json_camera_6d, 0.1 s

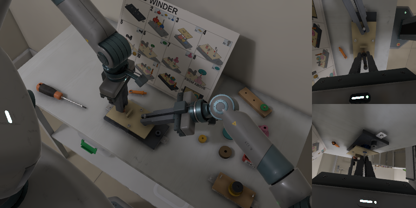R -34 50 893, -87 15 46, -13 84 -53, 7. L -113 3 913, -3 53 85, -41 77 -50, 21. Base. Camera 850, 3 -53 -85
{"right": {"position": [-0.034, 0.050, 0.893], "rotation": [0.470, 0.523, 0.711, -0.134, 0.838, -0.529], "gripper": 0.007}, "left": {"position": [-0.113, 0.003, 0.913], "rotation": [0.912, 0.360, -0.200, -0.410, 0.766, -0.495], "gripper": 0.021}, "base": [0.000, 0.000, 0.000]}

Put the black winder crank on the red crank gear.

{"right": {"position": [-0.034, 0.050, 0.893], "rotation": [0.471, 0.524, 0.710, -0.134, 0.838, -0.529], "gripper": 0.000}, "left": {"position": [-0.113, 0.003, 0.915], "rotation": [0.909, 0.364, -0.203, -0.416, 0.764, -0.492], "gripper": 0.000}, "base": [0.000, 0.000, 0.000]}
